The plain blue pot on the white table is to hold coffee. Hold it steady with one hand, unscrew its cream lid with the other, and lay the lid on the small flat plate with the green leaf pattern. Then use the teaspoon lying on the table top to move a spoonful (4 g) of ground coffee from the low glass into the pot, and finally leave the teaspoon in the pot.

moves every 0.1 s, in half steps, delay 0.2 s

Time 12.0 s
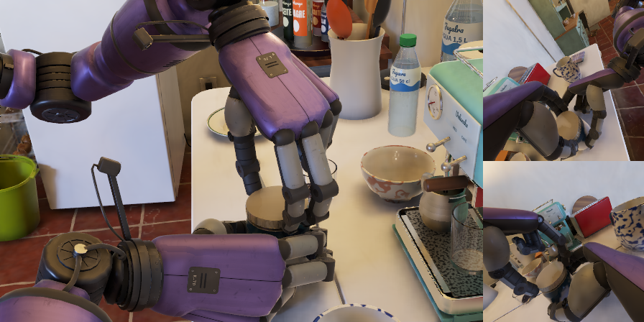C530 R505638432537543582591500459094t526519718i542639720m511639720r483570615l463568604e427615268 L505621434500600500442500582086t525476718i541365719m511363720r483425598l461426589e399603519

Rt501533496i499488498m499484496r500500495
Rt502533496i499487498m499481496r500500495l501501496 Lt503468495
R499500501r500501495l501501496
Rr500501495l501501496
Rr500501495l500501496
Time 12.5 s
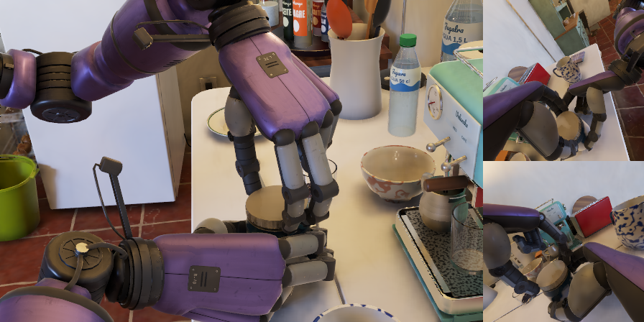C530 R506639433538543582591500458090t526521718i541637719m511639719r483570609l463570598e426617270 L505621434500600500442500582086t525476718i542365720m511364719r483425598l461426589e400603519

Rt501533496r499501495l500501496
Lt504469496
Rr499501496l500501496
hold
Rr500502497l500501497
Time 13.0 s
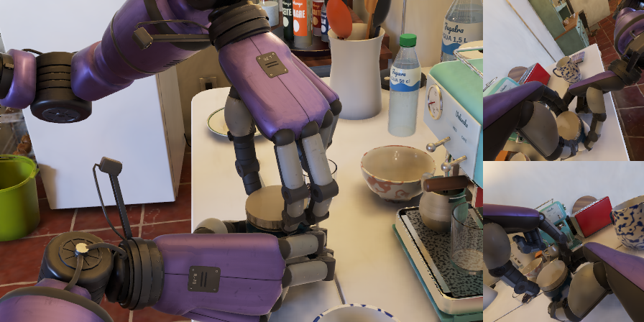C530 R506639433538543582591500458090t526521718i541637719m511639719r483571602l462572592e426617270 L505621434500600501442500582086t525476718i542365720m511364719r483425598l461426589e400603519

hold
Rr499503499
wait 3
L496498496499496499500
L496498496499482499500
L497498497497466500500
L497498497497446500500t507469496i498513498m499517496
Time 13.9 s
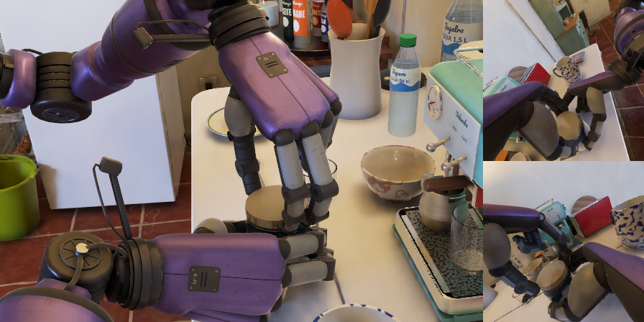C530 R506639433538543582591500458090t526521718i541637719m511639719r482575598l461573589e426617270 L505621434500600501441500581086t525476718i542365720m511364719r483425598l461426589e399603519

L499498499500430500500
Rt504529496i499487499m499479495r500501499 L497498500501424499500t511470496
L499498501501422499500t514471496
L499498501503422500500
L499498499504422502500
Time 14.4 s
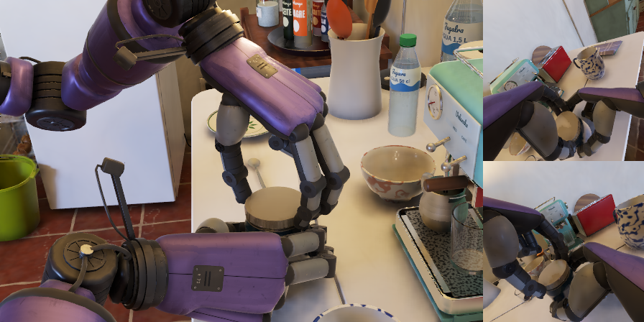C530 R506639434535543583592500461087t523525717i542637719m511640720r482575598l461573589e427616269 L505621433500600499413500549085t519475717i543366720m512362719r483425598l461426589e396608518

Rt506530496i498489498 L499498496506424503500t502469496i498515498m499516496
L497498497506430503500
L497498497507448502500t498469495
L497498497507468502500
L497498497506478503500
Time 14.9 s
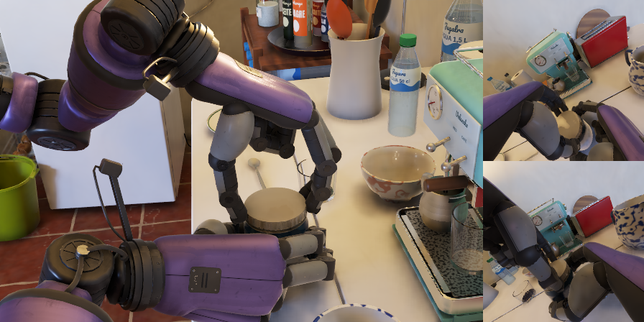C530 R506639433538543582591499459087t525523717i541635719m511638719r482575598l461573588e426617270 L505621433501600497404500472085t532476718i542364720m510364719r483425598l461426589e403612503

L499498496504478502500e527468488
Ri499490499m500482496 L497498494503476500500e537424528
L497498497501476501500e542388554
L499500501500474503500e542374548
L497500503498472504500t500469496m500516496e540376534
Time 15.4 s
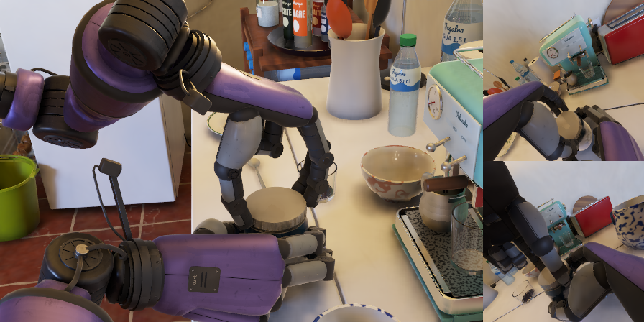C530 R506639434538543582591499458087t526522718i541635719m511638719r482575598l461573588e426617270 L505621433501600499414501449086t529476718i542364720m510364719r483425598l461426589e409605500

L496500501497472503500e536384516
L496500501497472503500e532396503
L497500500498468504500e535396484
L497500500498462504500e537392469
L496500498498456504500e536390456
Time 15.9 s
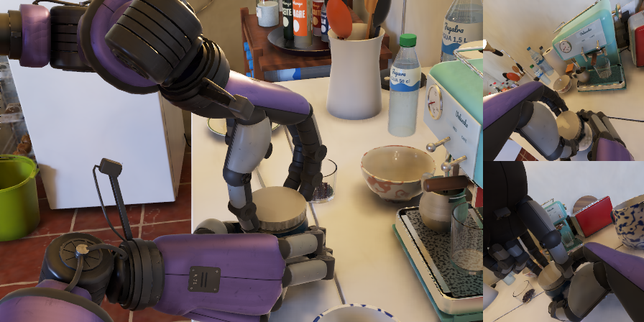C530 R506639434538543582591499458087t526522718i541635719m511638719r482575598l461573588e426617271 L505621433502600501431502428086t528476718i542364720m510364719r483425598l461426589e419573509

L496500498500452503500e533398445
L497500500500442503500e534400425
L499500499500434506500e533410407
L497500497500438506500e528430406
L497500497501450504500e520456419
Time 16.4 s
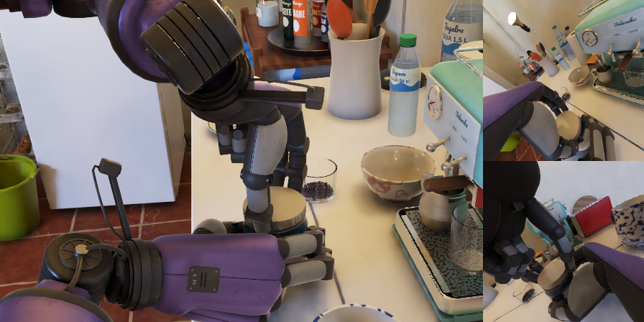C530 R505639434538543582591499458087t526522718i541635719m511638719r482575598l461573588e426618271 L505621434502600500473501404086t527476718i542365719m510364719r483425598l461426589e427544500

L497500497500474503500
hold
hold
L496504498t501471496i499513498m500515497
Lt500487499i499506499m500507499
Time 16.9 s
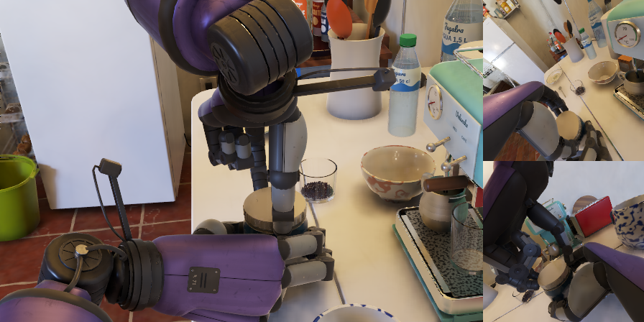C530 R505639433538543582591500458087t526522718i541635719m511638719r482575598l461573588e426618270 L505621433500600500511500401086t527476718i542365719m510364719r483425598l461426589e430532487

L496502498t500501500i500499500m500499500l500500501
Lt500502500i500498500m500498500l500500501
Lt500502500i500497500m500497500l501500500
Lt500503500i500496500m500496500l501500500
Lt499508500i500489500m500491500r500501503l501501503
Lm500492500r500504510l502505506
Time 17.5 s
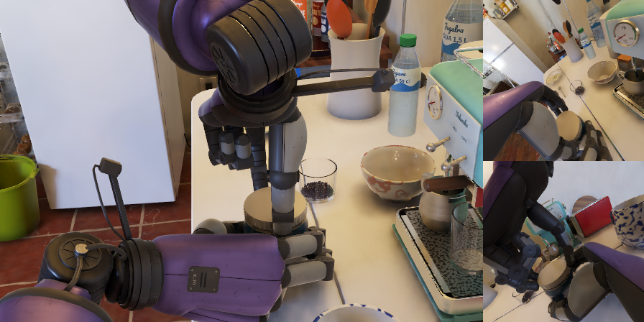C530 R506639433538543582591500458087t527522718i541635719m511637719r482575598l461573588e426618271 L505621433500600500510500400091t527479718i542363719m511361719r483424598l461426590e430532487

Lt499503500r500503507l501502505
Lt500499500r500503511l501502508
Rt501531496 Lr500502508l501501507
L497498500500512500500r500501508l501502507e503490486
L497500500500528500500l501500503e499468499
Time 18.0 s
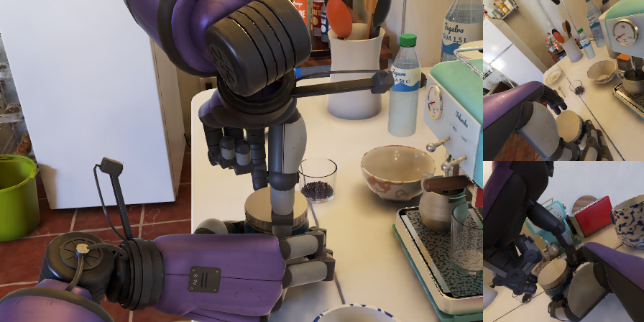C530 R506639433538543582591500458087t527523718i541635719m511637719r482575598l461573588e426618270 L505621433500600500509500400107t526485718i542352719m511353719r483428607l462430596e430532487

L497496500499552499500l501500502e488458525
L497496500499576499500
L496498501500588500500
L497496500499588501500l500500501
L496496498497588500500
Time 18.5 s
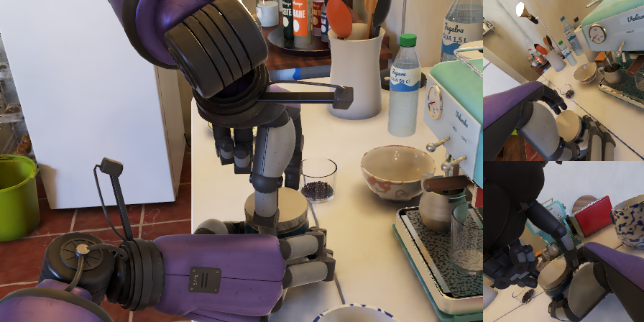C530 R506639433538543582591500458087t526523718i541635719m511638719r482575598l461573588e426618270 L505622433500600500480500402106t526485718i542352719m511352719r483429615l463431603e426523496

L496494498496590498500
L496496501496588498500e445520603
L496496501496586498500
L497496500493580498500e446524583
L497496500493570498500
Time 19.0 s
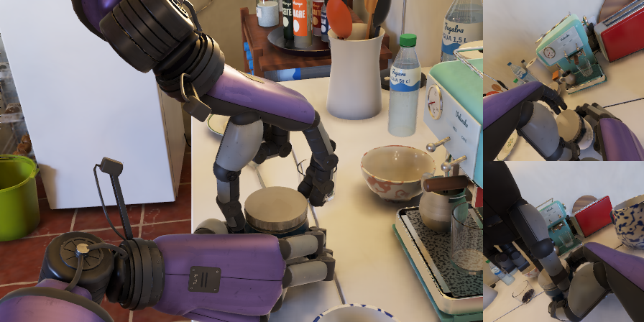C530 R506639433538543582591500458087t526523718i541635719m511638719r482575598l461573588e426617270 L505622433499600503409500459106t526485718i542352719m511352719r483429615l463431604e413520522

L499494501492562497500
L499494501493556495500e470528541
L499494501494550497500
L499496501494548497500
L497498500494546500500
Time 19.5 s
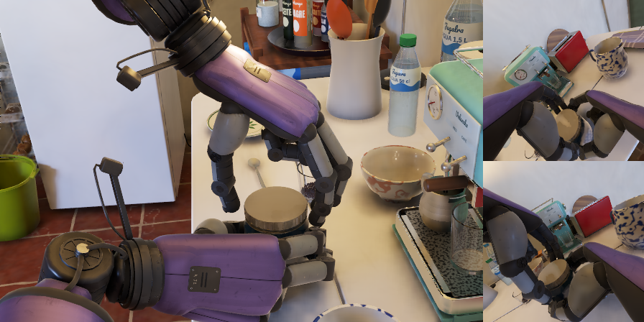C530 R506639433538543582591500458087t526523718i541635719m511638719r482575598l461573588e426617270 L505622433499600503404498526106t526485718i542352719m511352719r483429615l463431604e400523539

L499498501494544500500
L500496500496544498500
L500496497496544498500
L497498497497544500500e523582487
Re503498506 L499500499497530500500
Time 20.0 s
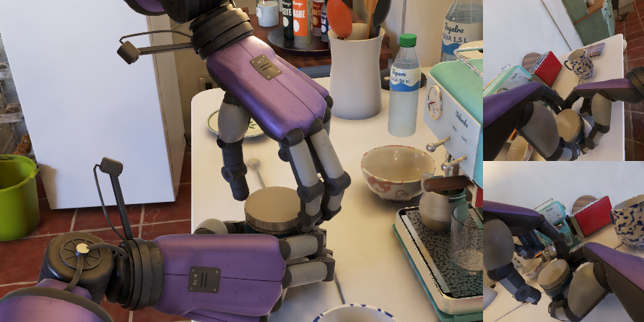C530 R506639433538543582591500458087t526523718i541635719m511638719r482575598l461573588e426617270 L505621434500600501423499563106t526485718i541352719m511352719r483429615l463431604e397528544

Le520548484
Re500492506
hold
hold
Lt500498500i500502500m500501500
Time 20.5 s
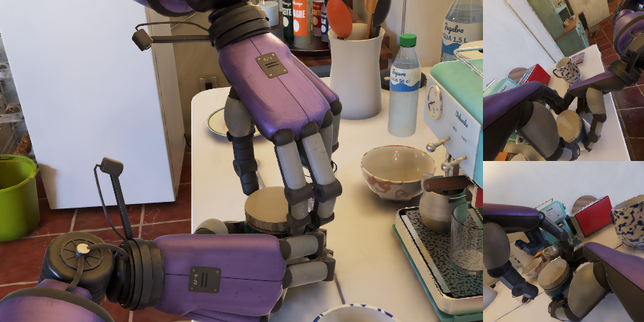C530 R506639433538543582591500458087t526523718i541635719m512638719r482575598l461573588e427618270 L505622433500600500443500582106t526485718i542352719m511352719r483429615l463431604e398539544

Lt500490500i500511500m500510500
L497498500500500500500t500488500i500512500m500512500
Lt500489500i500512500m500512500
Lt500501500i499500500m501500500
Lt500489499i499505500m500504499r500500497l501500497
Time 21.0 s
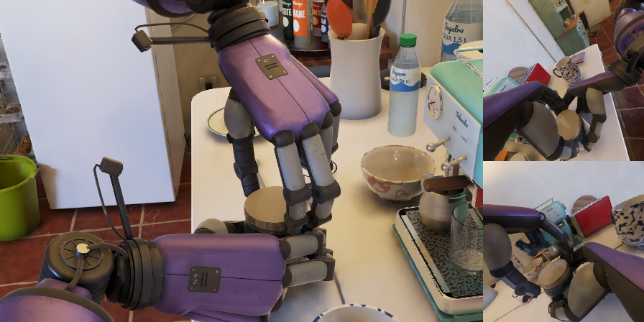C530 R506639434538543582591500458087t526523718i541635719m511638719r482575598l461573588e426617270 L505621433500600500442500581094t527479718i542359719m511358719r483429615l463431604e398538544

Rt501531496 Lt501476497i499510499m500509498r500500495l501499495
Lt502470496i499514498m500513497r500500495
Lt502472496i499514498r500500495l501499496
L497498500500486500500t502469496i498518498m500517497r500499495l501499496
L497498500500464500500r500499495l501499496
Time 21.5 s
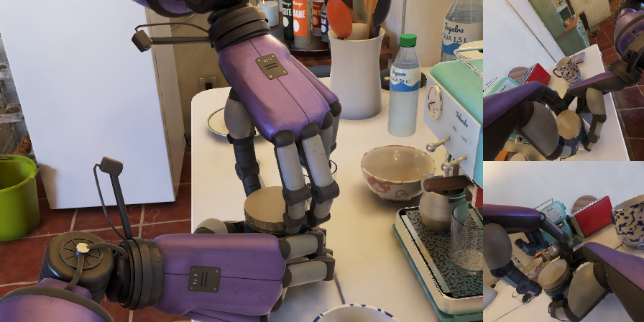C530 R506639434538543582591500458087t526523718i541635719m511638719r482575598l461573588e426617271 L505621433500600500442501582087t526474717i542362720m511361719r483429611l463431600e398538544

L496496498500454500500r499499495l500499496
Re501500504 L494498500503452500500r499499495l500499496e512498489
L496498501503452500500
L497498500503452500500t503468495r500499496l500499496
L496498498503450500500
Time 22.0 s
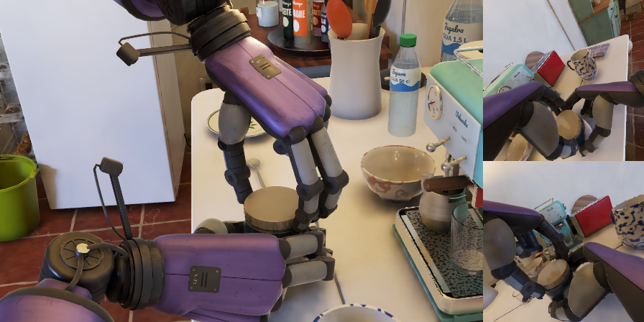C530 R506639434538543582591500458087t526523718i541635719m511638719r482575598l461573588e426617270 L505621433500600499417500556086t526475718i542363720m511362719r483429603l462428593e396534546

L496498498503446500500r500498497l500499497
L497498497503444500500e546492449
L497498497503438503500r499497499
L499498499504430504500
L497502497504424504500e574498407
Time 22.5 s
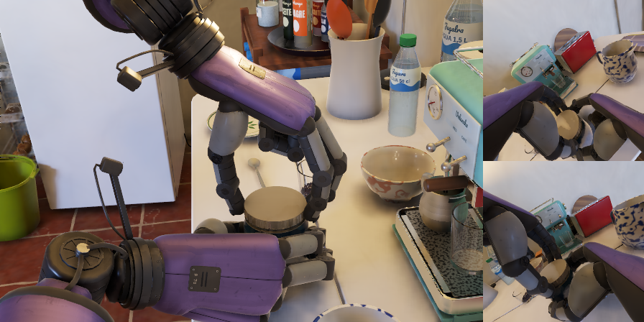C530 R506639434538543582591500458087t525523718i541635719m511638719r482575598l461573588e426617270 L505621433501600498401501513086t526475718i542363720m511362719r483427599l461427589e400532541

L497498497506416503500
L497500497507410505500e584506373
L500500497505408506500
L499500496504408507500e572492360
L496502496504408507500e561444345
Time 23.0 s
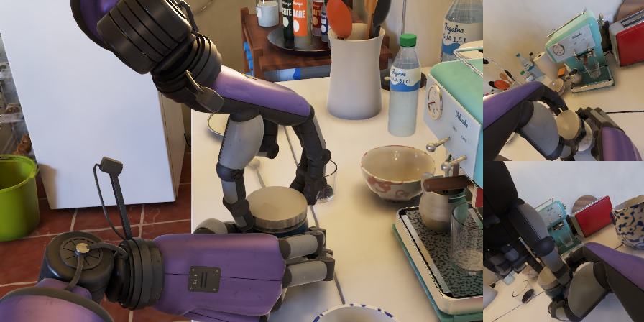C530 R506639433538543582591500458087t525523718i541635719m511638719r482575598l461573588e427617270 L505621433502600497425500434086t526475718i542363720m511363719r482425598l461427589e415531521

L497502497505410506500e549426343
L499500496504418504500e535444358
L499498499501432504500
L499496501501462504500
L499492501e510512466
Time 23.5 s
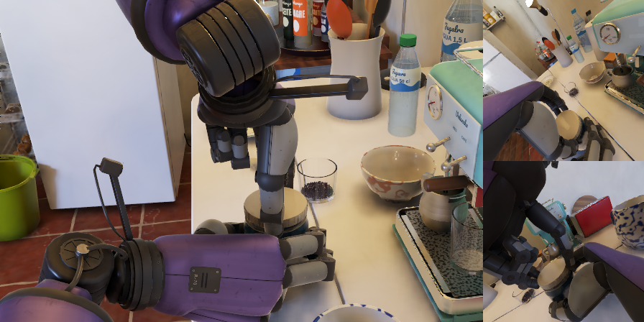C530 R506639433538543582591500458087t525523717i541635719m511638719r482575598l461573588e426617270 L505621433502600500493500400086t526475718i542364719m511363719r482425598l461427589e427517489

L497484500e504500480
L496480498e503504486
L497488500e505514487
hold
hold
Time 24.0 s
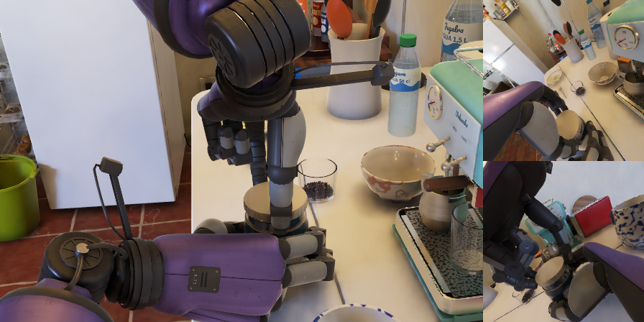C530 R506639433538543582591500458087t525523718i541635719m511638719r482575598l461573588e426617270 L505618433500600500510500400086t527475718i542363720m511363719r482425598l461427589e428516483

hold
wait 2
L496498498
L496496498
Rt503531496
hold
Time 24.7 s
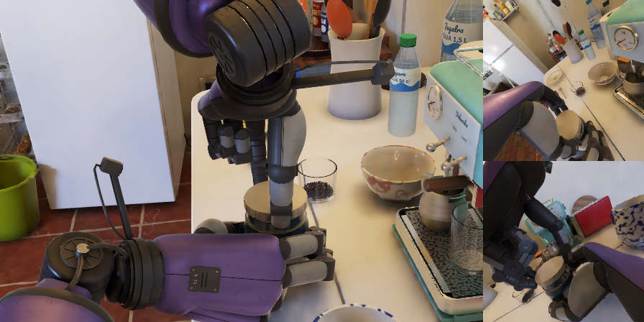C530 R506639433538543582591500458087t525523718i541635719m511638719r482575598l461573588e426617270 L505618433500600500509500400086t527475718i542363720m511363719r482425598l461427589e428516483

hold
Rt502522497i500493499m499487497 L497474500
Rt500506500i500498500m500496500l500500501 L497452500e498478480
Rt499499500i500501500m500501500l500500501 L497442508500504500500e491456484
Rt500498500i500503500m500503500l501500500 L493452522500508500500e492466497
Rt500498500i500504500m500504500l501500500 L491476546500514500500e492500535
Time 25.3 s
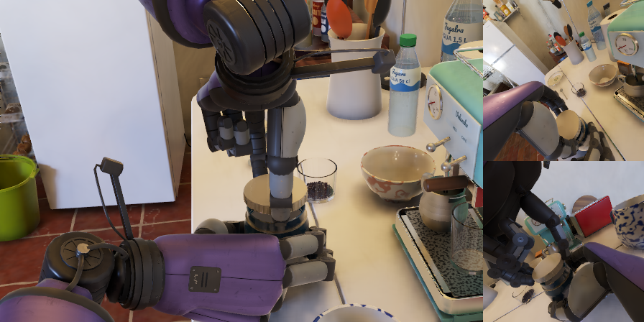C530 R506639433538543582591500458088t526522717i541635719m511638719r482575598l461573589e426617270 L505614433500600500509500400086t527475718i542363720m511363719r482425598l461427589e427512483

Rt500497500i500505500m500504500r500499501 L490496572500518500500
Rt501489500i500514500m500512500r500499503l500500505 L488510590499524501500
Rt501482500i500521500m500519500r500496511l501498506 L486512600499528501500
Rt501486500i500518500r500498507l502496510 L483512603500530500500e462510592
R496496498t500494500r500495507l501498505 L483512605501530501500e458510588
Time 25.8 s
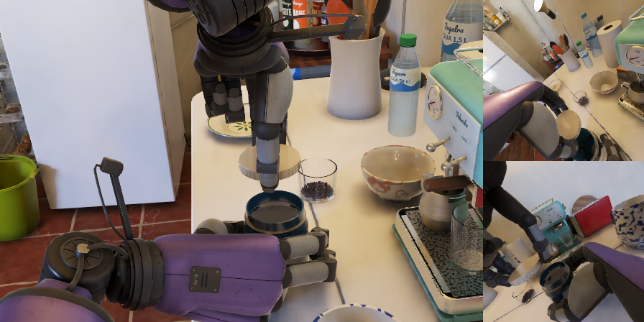C530 R506639433538543582591500458098t525518718i541640719m511643719r482575598l461573589e426617270 L504608445501600500496501400086t527475718i542363720m511363719r482425598l461427589e420505499

R488486478r500497506l501500503 L485510604501528501500e454514586
R479476457l501500504 L485512604501528501500e451518583
R471468439r500500504l501500503 L483512603500528500500e446520583
R469464434r500501503l500500503 L486510603501528499500e443520577
R470456432l500499502 L485512604501526499500e439524575
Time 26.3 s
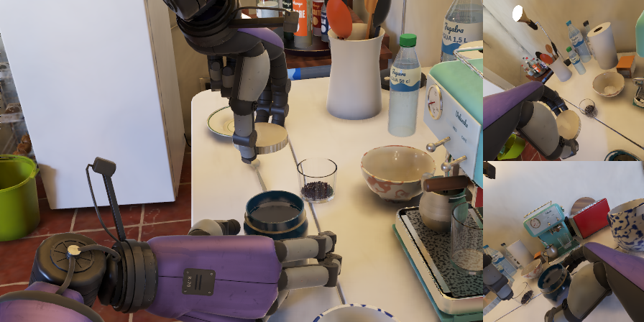C530 R504636429538543582591500458132t526502718i541661719m511661719r483569612l462570599e426617266 L500613476499600500464500407086t527475718i542363720m511363719r482425598l461427589e404505528

R472448434r500502502 L485514604501526499500e436530572
R481428441l501499502 L486512606500528497500e432534571
R491414449r500501501 L483512605500528497500e428534566
R498402453 L486512606500528497500e430538559
R499404455 L484514607500528497500e430542554
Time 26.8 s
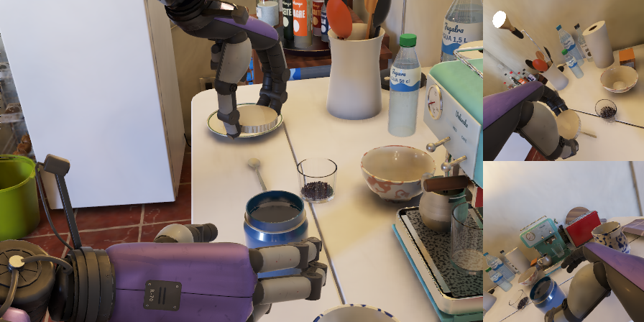C530 R497624411539543582590500457132t526503718i541661719m511661719r483570615l462569603e426612249 L497617503499600500438499421086t527475718i542363720m511363719r482425598l461427589e382510552

R502400452 L486512606500528497500e431552550
R502402449 L483510605500528497500e432550544
R500408441 L483512605499526496500e439544534
R501420431 L486512606500526494500e444534527
R502444425 L486516600500526494500e452538522
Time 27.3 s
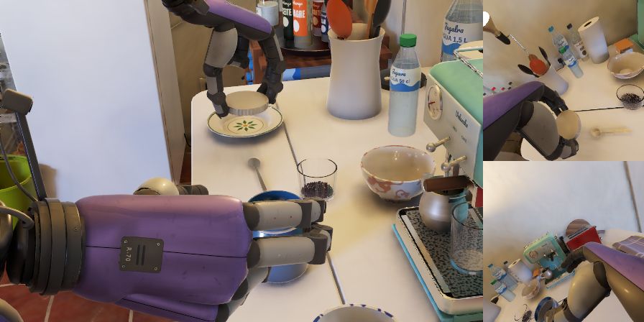C530 R497598398538543582591501458132t526503718i541661719m511661719r483571616l463569604e430598237 L493621531498600500418498443086t527475718i542363720m511363719r482425598l461427589e357521570

R502464419 L488522590500522494500e468544516
R504478410 L490538566500514497500e488540508
R504480398 L493550539502506496500e513524499
R504476395 L496556517502502496500
R501470401e444464410 L498556504
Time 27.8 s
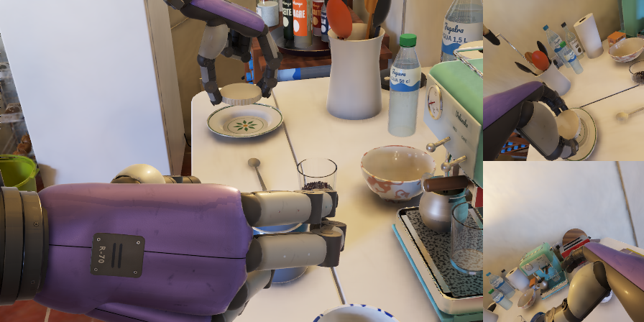C530 R498585377538543582591500458132t526503718i541661719m511661719r483571616l463569604e425587217 L490628555498600499406498465086t527475718i542363720m511363719r482425598l461427589e340531577

R500474421e455466430 L499548501
R502478443e468476453 L499534499
R500488470 L499514499
L499504499
hold
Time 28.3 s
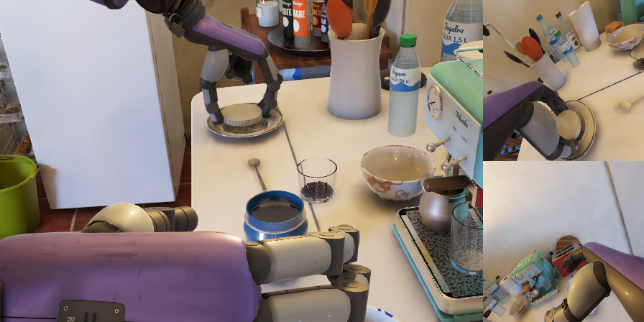C530 R499579354538543582591500458132t526503718i541661719m511661719r483571616l463569604e411578195 L490641557499600500406499466086t527475718i542363720m511363719r482425598l461427589e340535577

hold
hold
hold
R496498501
R494496500
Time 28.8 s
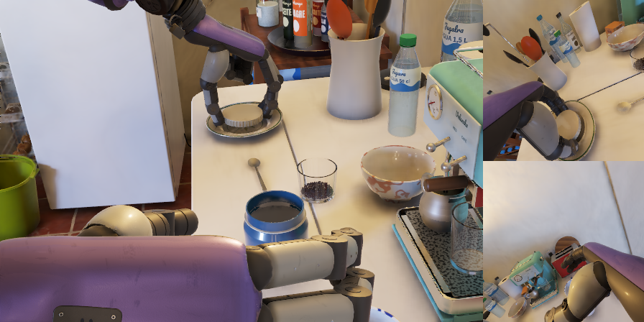C530 R499578353538543582591500458132t526503718i541661719m511661719r483571616l463569604e410578194 L490641557499600500406499466086t527475718i542363720m511363719r482425598l461427589e341535577

hold
hold
hold
Lt503476497i499512499m499512498r500499499
Lt501492499i500504499m500504499r500500499
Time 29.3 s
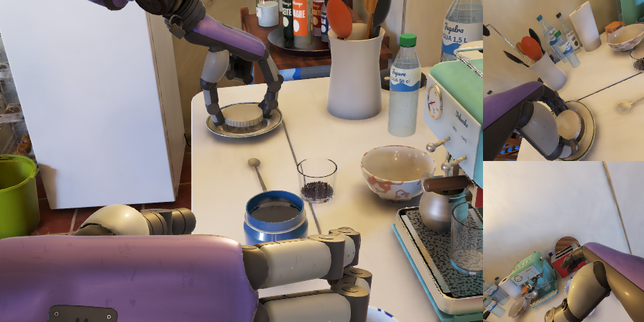C530 R499578353538543582591500458132t526503718i541661719m511661719r483571616l463569604e410578194 L491641557499600500406499466086t527475718i542363720m511363719r482425598l461427589e341535577

Lt500501500i500499500m500499500r500501500l500500501
Lt500502500i500498500m500498500r500501500l500500501
Lt500503500i500497500m500497500l501500500
Lt500505500i500497500m500497500r500499500l501500500
Lt500512500i499489500m500490500r500502507l502503504
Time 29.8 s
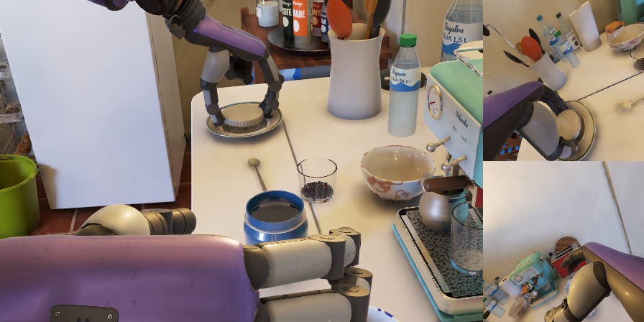C530 R499578353538543582591500458132t526503718i541661719m511661719r483571616l463569604e410578194 L491641557499600500406499466089t527476718i542361720m511360720r483426598l461427589e341535577

Lt500514500i499489500r500502506l501502504
Lt500515500i499490499m500495499r500503512l501503510
Lt500512500i500493500m500499500l500501506
Lt499511500r500501508
Ll501500503
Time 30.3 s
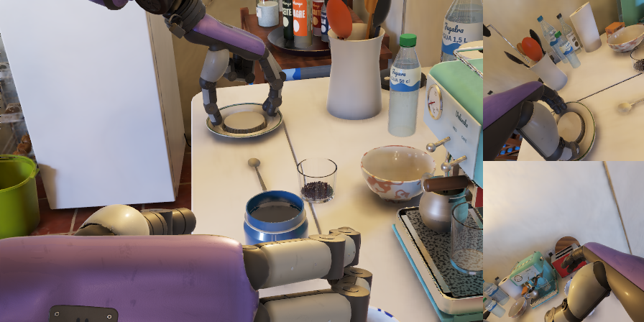C530 R499578353538543582591500458132t526503718i541661719m511661719r483571616l463569604e410578194 L491640557500600500406500466106t527482717i541351719m511350719r483428606l462430595e341535577

R499498501 Lt499509500r500500503l501500503
Li501498500l501500503
Lt500504500i501497500l501501503
Lt500497500i500501500m500502500r500500499l501501501
Lt500492500i500503500m500504499r500500495l501499497
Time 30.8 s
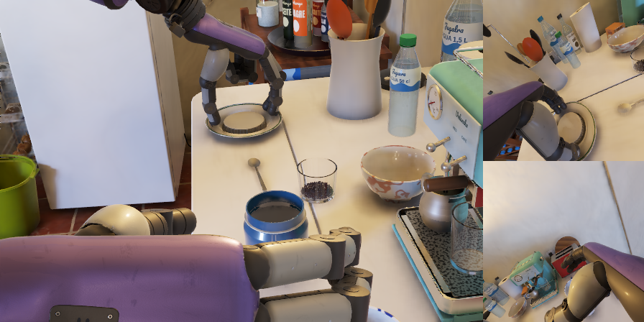C530 R499578353538543582591500458132t526503718i541661719m511661719r483571616l463569604e410578194 L491640557500600500406500466110t526486718i541349720m511350719r483429615l462431602e341535577

Lt500490500i500504500m500505499l501499496
L494506500t500493500i500504500m500503500r500500495l501499496
L494486500t500499500i500503500m500500501r500500495l501499496
R497498500 L497462500t500508500i500499500m500496501r500500504l500502504
L500438497t500509500r499499506
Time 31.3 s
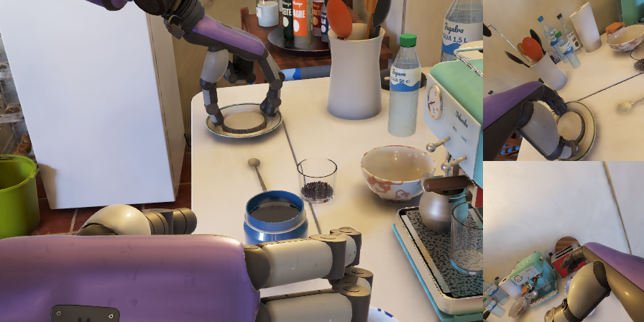C530 R499578353538543582591500458132t526503718i541661719m511661719r483571616l463569604e410578194 L490641557500600500406500466096t527476718i541353720m511355719r483429610l463430598e340535577

L499430499
L497440500r500500503l500500503
L499456501l500499502e532478490
L497478500r500501501
L500490500
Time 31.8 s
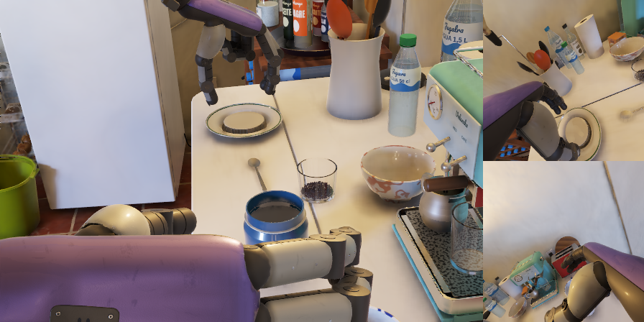C530 R499578353538543582591500458132t526503718i541661719m511661719r483571616l463569604e410578194 L490626557501600500406501466108t527485718i541351720m511351720r483429615l463432604e337533578

L497498500
hold
hold
hold
Lt500501500i500498500m500501499
Lt500508501i497489501m499521493
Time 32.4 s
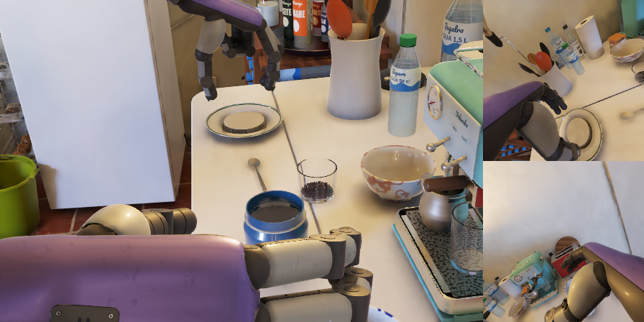C530 R499578353538543582591500458132t526503718i541661719m511661719r483571616l463569604e410578194 L490624557500600500406500465108t527486718i541351720m511351720r483430616l462432605e337532577

Lt500519501i492481501m498553467
Lt500524500i490473499m499564435
Lt501518499i490483498m501546429
Lt500514498i493489497
Lt500508498i496496498
Lm501500490
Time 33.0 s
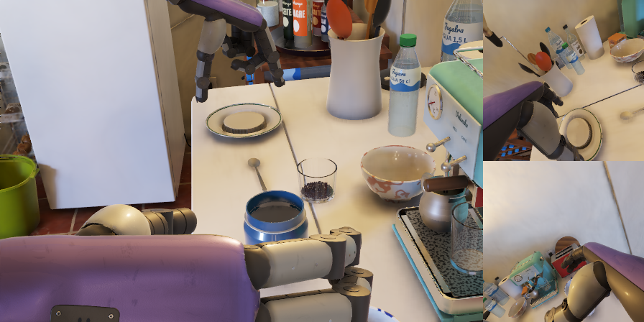C530 R499578353538543582591500458132t526503718i541661719m511661719r483571616l463569604e410578194 L490624557500600500406500465113t526508718i532324720m509415667r483430616l462432605e337532577

hold
hold
hold
hold
hold
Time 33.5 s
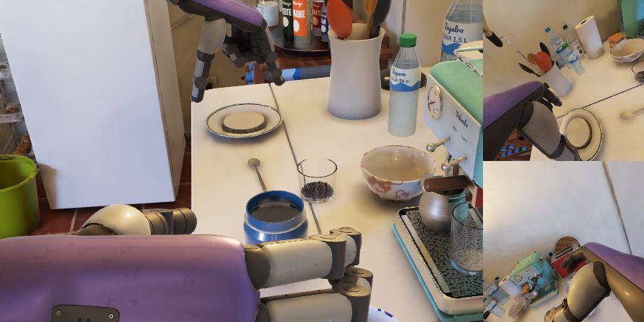C530 R499578353538543582591500458132t526503718i541661719m511661719r483571616l463569604e410578194 L490624557500600500406500465119t526518716i527322719m511424631r483430616l462432605e337532577

hold
hold
hold
hold
hold
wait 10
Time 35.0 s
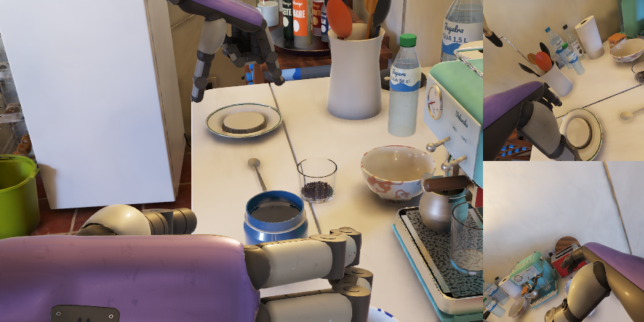C530 R499578353538543582591500458132t526503718i541661719m511661719r483571616l463569604e410578194 L490624557500600500406500465119t526518716i527322719m511424631r483430616l462432605e337532577

hold
hold
hold
hold
hold
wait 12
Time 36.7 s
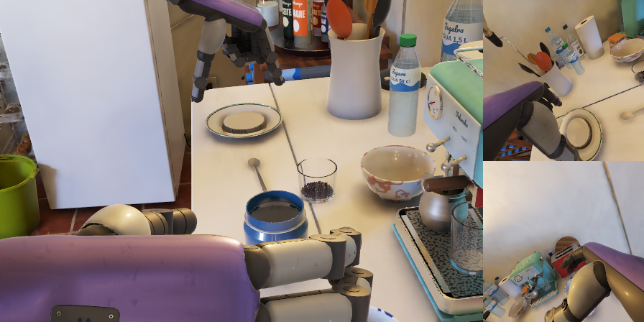C530 R499578353538543582591500458132t526503718i541661719m511661719r483571616l463569604e410578194 L490624557500600500406500465119t526518716i527322719m511424631r483430616l462432605e337532577

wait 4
L499498490t500488502i500507501
L501496480t500483502i500513501
L501496472500502500500t500485501
L503494465501504499500t500490500
L503496459500504500500t500490499i500506498
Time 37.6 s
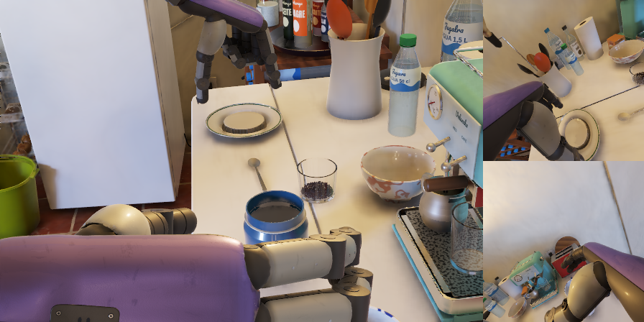C530 R499578353538543582591500458132t526503718i541661719m511661719r483571616l463569604e410578194 L491624555500600500406500465099t527504718i527335722m511424631r483430616l462432605e338532577

L503494453500504500500t500490499i500509499
L503494451500504500500t499489500i499510500
L503494451500504500500t499488500i499513500
L503496453500504500500t500488500i500513500e550486484
L505496452499506501500t500490500i500511500e552482482
